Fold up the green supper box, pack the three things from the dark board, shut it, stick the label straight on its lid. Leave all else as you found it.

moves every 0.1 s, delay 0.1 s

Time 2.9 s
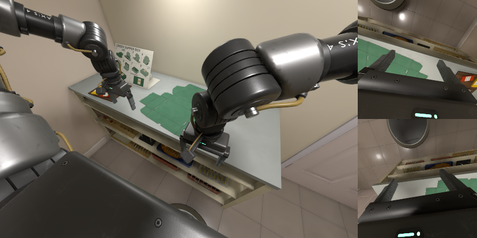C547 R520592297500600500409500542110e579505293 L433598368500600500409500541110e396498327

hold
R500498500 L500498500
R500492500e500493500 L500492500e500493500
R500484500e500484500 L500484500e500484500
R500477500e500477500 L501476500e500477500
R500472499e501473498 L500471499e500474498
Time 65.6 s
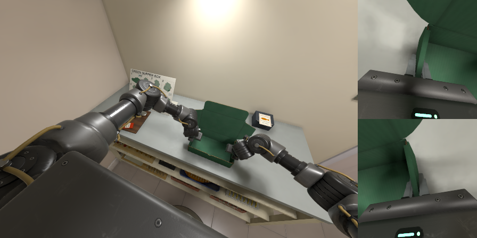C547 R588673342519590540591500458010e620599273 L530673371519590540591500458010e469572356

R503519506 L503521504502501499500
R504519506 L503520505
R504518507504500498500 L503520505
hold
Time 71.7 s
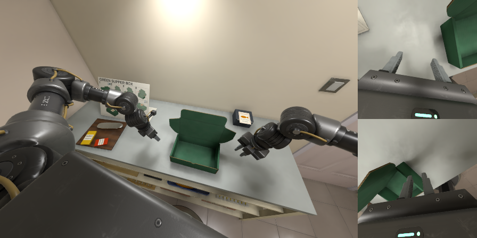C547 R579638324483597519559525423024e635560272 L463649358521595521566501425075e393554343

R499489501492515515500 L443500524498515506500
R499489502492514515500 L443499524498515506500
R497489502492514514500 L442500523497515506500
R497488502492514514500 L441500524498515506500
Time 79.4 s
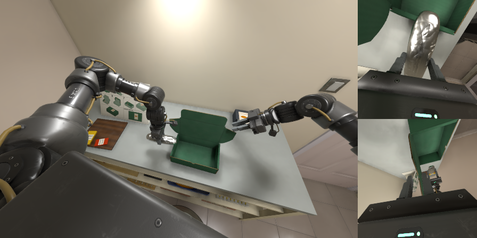C547 R570616347428567519472497404024e633566272 L479649349500600500480500402056e426551357

L560499482500503500500
L561499482500504499500e562501499
L561500482
L561501484500503499500
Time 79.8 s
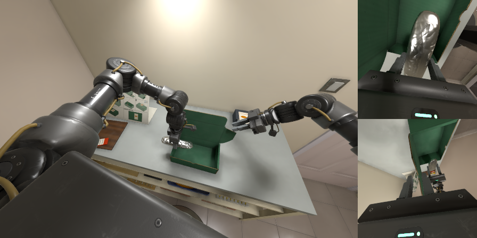C547 R571616347428567519472497404024e633567272 L502649342499600500476500403056e451553359

L559505484
L548517488500502500500
L533532492
L517546496
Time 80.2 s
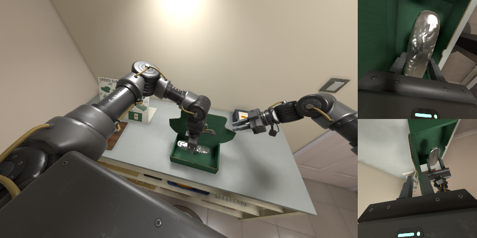C547 R570616347428567519472497404024e633566273 L525653336499600500473500404056e476558354

L505551499
L499545501
L498533501500500499519
L499517500
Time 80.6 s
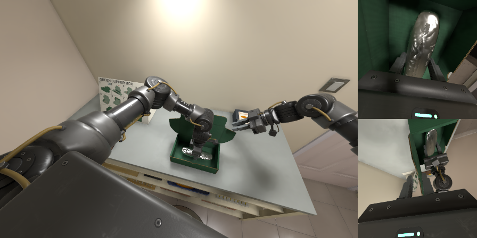C547 R571616347428567519472497404024e633566272 L528669335499600500473500404056e479568351

hold
hold
hold
hold
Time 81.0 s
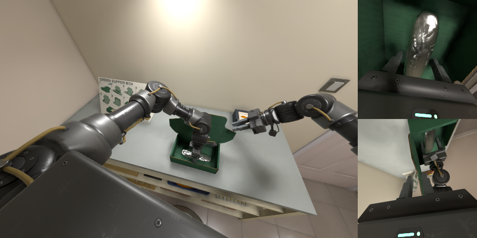C547 R570616347428567519472497404024e633567273 L528673336500600500473500404075e478572350

hold
hold
L499478500
L496457501
L487445503500498500500e484459513
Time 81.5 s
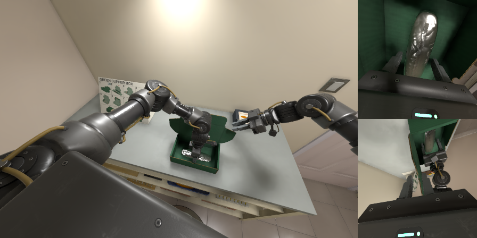C547 R570616347428567519472497404024e633567272 L528669336500600500473500404075e478571350

L475451504500496500500e476463513
L463461506500493501500
L454472509500490500500
L446484510499486500500
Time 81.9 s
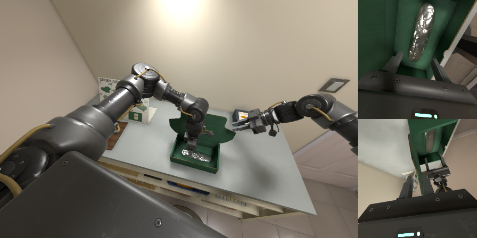C547 R570616347428567519472497404024e633567273 L518652338500600500479500402075e469557356

L442494511500484500500
L440499510500482501500
L440500510500482501500
L440500510499481500500e437495497
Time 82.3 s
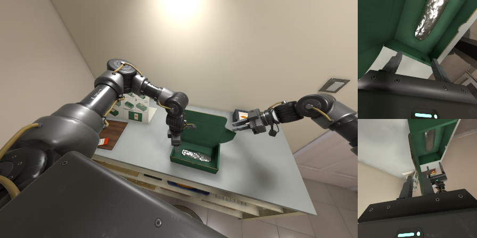C547 R571617347428567519472497404024e633567272 L497649341500600501500501400075e448554359

L441500510499482500500e437495493
L441500511500482500500
L441499511500482501500
L441500510500481501500
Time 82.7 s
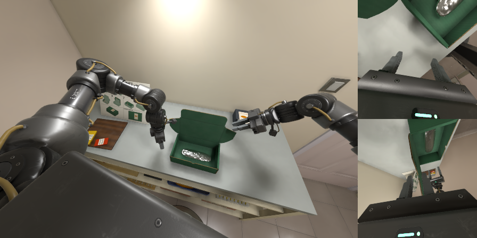C547 R571616347428567519472497404024e633566272 L474649346500600500524500403075e424552356

L441500510500481500500
L441500510500481500500
L440500511500482500500
L441500511500482500500e449497467
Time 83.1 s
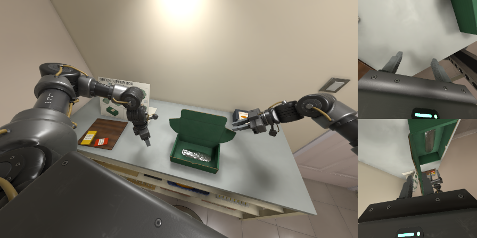C547 R571616347428567519472497404024e633566272 L452649349500600500547500412075e400552348

L440500511500482500500e452495465
L441500511500481501500
L440500511500481501500
L441500510500481501500
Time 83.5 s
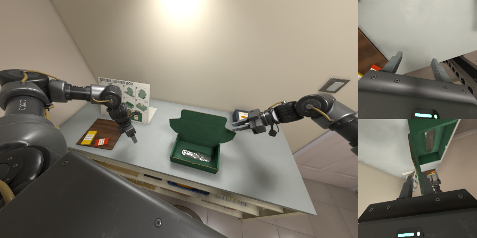C547 R571617347428567519472497404024e633567273 L430649354500600500567500425075e382551335

L441499510501482500500
L441500510501482500500
L441500511500482500500
L442500511500482501500
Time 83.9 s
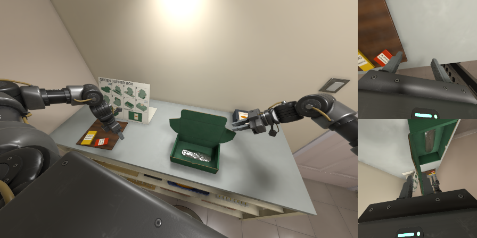C547 R571617347428567519472497404024e633567273 L407649357501600500582500443075e369552321

L441499511500481501500
L440500511500481501500
L440500511500482500500
L440500511501482500500
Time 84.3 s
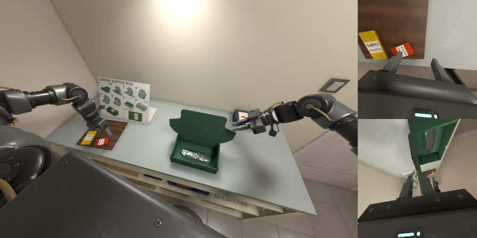C547 R571617347428567519472497404024e633567272 L385649361500600500594500465075e364553313

L441500511501482500500
L442503510500482501500
L444508510500484501500
L447518510500487501500
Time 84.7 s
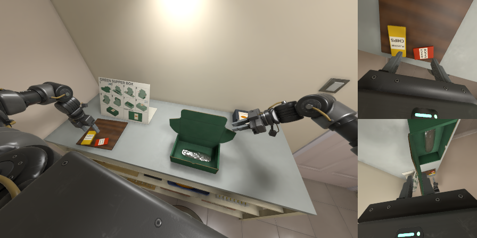C547 R571616347428567519472497404024e633567273 L363650366501600500599499488075e363553311

L453524509500491501500
L469519506
L486509503
hold
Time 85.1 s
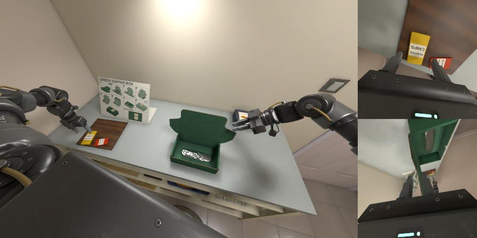C547 R571617347428567519472497404024e633567272 L347657368500600499600500499075e368556318

hold
hold
hold
L500502501
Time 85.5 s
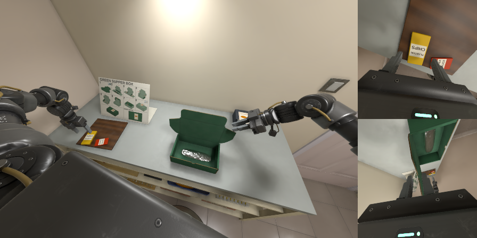C547 R570616347428567519472497404024e633567273 L347657368500600500600500498075e368556319

L501502501
hold
hold
hold
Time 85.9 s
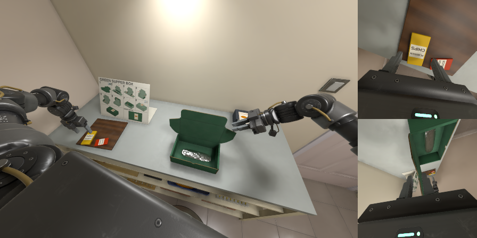C547 R571617347428567519472497404024e633567272 L347657368500600500600500498075e368557319

hold
L501520498500499500497
L502538496500499500496
L502544495500499500500
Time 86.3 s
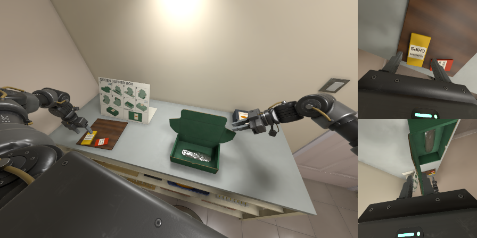C547 R571616347428567519472497404024e633567273 L347661368500600500600500499072e368557319

L500533497501499500497
L500518499
L500507499501500500497
hold
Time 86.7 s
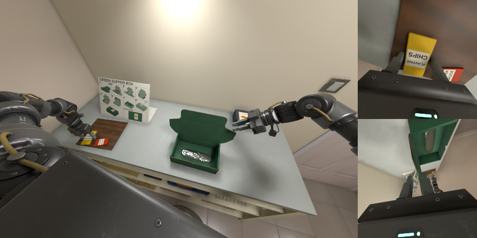C547 R571617347428567519472497404024e633567272 L348673367500600500600500500065e372564322

L500499499500500500497
hold
L500500500500500500497
hold
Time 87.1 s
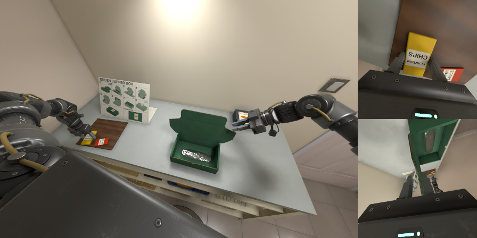C547 R571617347428567519472497404024e633567272 L348673367500600500600500500059e372564322

L500500500500500500497
L500499500
hold
hold
hold
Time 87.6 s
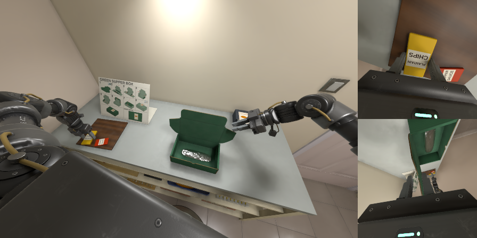C547 R571617347428567519472497404024e633567272 L348673367500600500600500500057e372564322

hold
L499499500
hold
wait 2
L502480500
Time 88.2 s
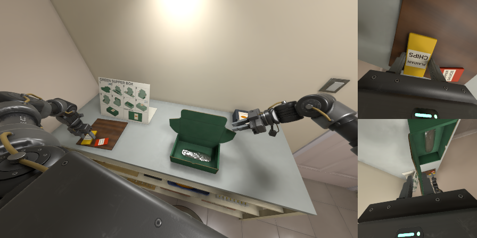C547 R571617347428567519472497404024e633567272 L347673367500600500600500500057e372564322

L505461499
L515448497500498500500
L527451494500497500500
L540460492500495500500
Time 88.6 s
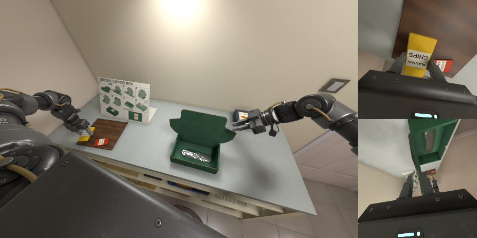C547 R571617347428567519472497404024e633567272 L351659367500600500600500501057e367557317

L548471491500493500500
L556484490499490500500
L560494490499487499500
L564499490499486499500
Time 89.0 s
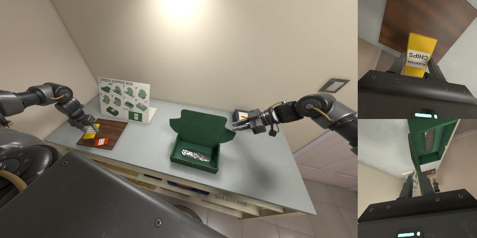C547 R571617347428567519472497404024e633567273 L369649363499600501599501511057e362553309

L563500488499486499500
L563500488500486500500
L563500488500486500500
L564500489500486499500
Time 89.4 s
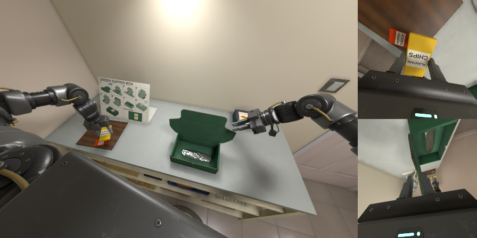C547 R571617347428567519472497404024e633567273 L392649359499600500596501529057e364553312

L564500489500486499500e520501530
L563500489499486499500e524499533
L563500490500486500500e528501535
L562500489500486500500e533503537
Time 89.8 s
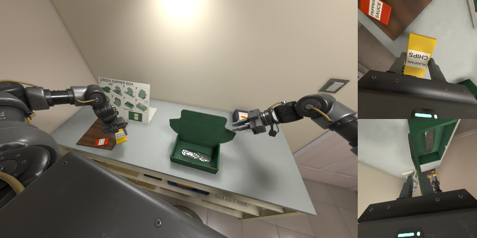C547 R571617347428567519472497404024e633567272 L416649355500600500589500546057e371554322

L563500488500486500500e538505538
L563499489499486499500
L563500488499486499500
L562500489500486500500
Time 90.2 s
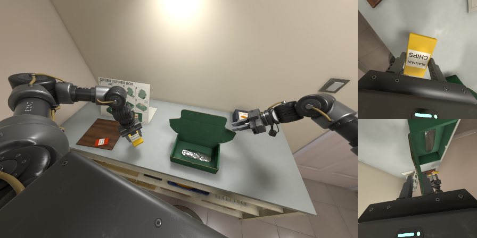C547 R571617347428567519472497404024e633567272 L440649351500600500579500561057e384555337

L563500488500486500500e559500536
L563499489500486500500e565494534
L563499489500486500500
L563500489500486500500e569495524
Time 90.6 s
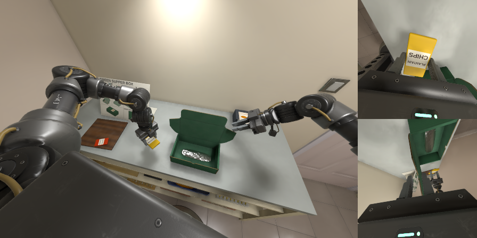C547 R571616347428567519472497404024e633566272 L464649347500600500567500574057e406555350

L563499489500486499500e569495518
L562499489500486499500e568495513
L562500488500486500500e567502508
L563500489500486500500e567505503
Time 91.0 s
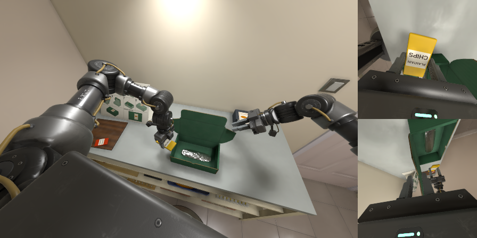C547 R571617347428567519472497404024e633566273 L487649343500600500552500585057e432554358

L564500489500486500500e565504499
L563501489500486499500e563502495
L561502489500487499500e564496491
L558507490500490499500e559498488
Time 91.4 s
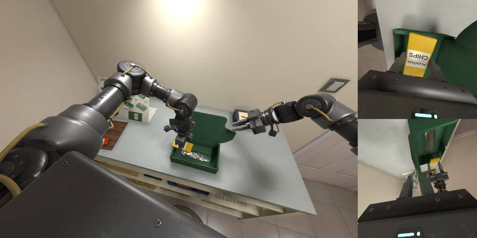C547 R570617347428567519472497404024e633567272 L511650339500600500536500593057e457555358

L551516491500493500500
L533532494500496500500
L516543497
L502542500
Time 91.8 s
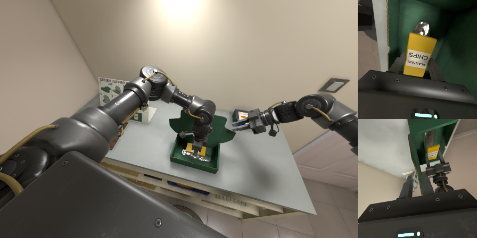C547 R570617347428567519472497404024e633567273 L528658336499600500527500596057e476558353

L498532501500500499517
L498517501
L499507499
hold
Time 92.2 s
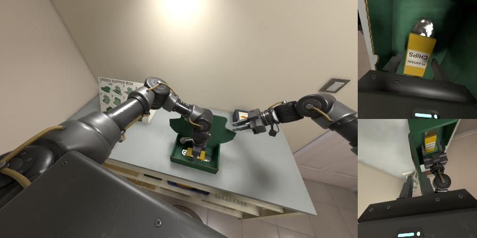C547 R571616347428567519472497404024e633567272 L528668336500600500527500596074e478568351

hold
hold
hold
L496479501
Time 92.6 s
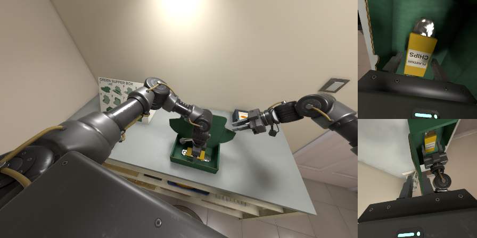C547 R570617347428567519472497404024e633567272 L528669336500600500527500596074e478568351

L490460502
L477450504501499500500
L462459505500498500492
L450472507500497500500
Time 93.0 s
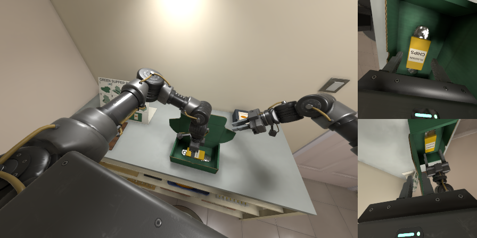C547 R570617347428567519472497404024e633567273 L522655337500600501527499596074e473561354

L444484509499496500500
L441494509499495501500
L440497509500495501500
L440499508500495501500
